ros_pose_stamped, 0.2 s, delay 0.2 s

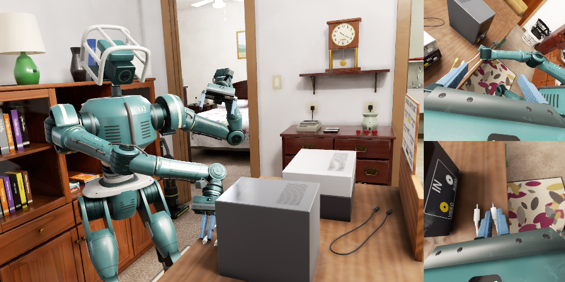R 537 60 16, 45 -53 -72, -76 -65 0, 11. L 300 288 361, 53 -59 -61, -56 -78 27, 110. Base. Camera 1324 -418 494, -82 54 -20, 56 83 -6
right_pose: {position: {x: 0.5367, y: 0.0595, z: 0.0156}, orientation: {x: 0.841, y: -0.390, z: 0.340, w: 0.158}}
right_gripper: {position: 0.0112}
left_pose: {position: {x: 0.3000, y: 0.2882, z: 0.3612}, orientation: {x: 0.869, y: -0.216, z: 0.368, w: 0.248}}
left_gripper: {position: 0.1100}
base: {forward: 0.0000, left: 0.0000, turn_left: 0.000}

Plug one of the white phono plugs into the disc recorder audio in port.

right_pose: {position: {x: 0.5345, y: 0.0608, z: 0.0429}, orientation: {x: 0.848, y: -0.378, z: 0.340, w: 0.152}}
right_gripper: {position: 0.0000}
left_pose: {position: {x: 0.3286, y: 0.2744, z: 0.3461}, orientation: {x: 0.871, y: -0.228, z: 0.366, w: 0.237}}
left_gripper: {position: 0.0877}
